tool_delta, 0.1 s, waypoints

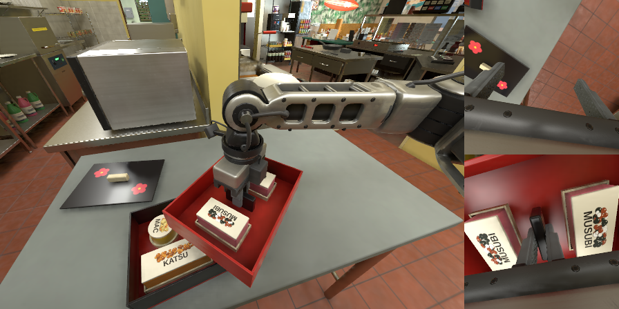R 18 310 241, 1 100 -1, 55 0 84, 14. L -450 180 190, 0 100 0, -85 0 -52, 110. Base. Camera 430, 0 62 78, 100 0 0

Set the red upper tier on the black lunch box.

R538453500501501534486 L500500499500500500500 B500500500
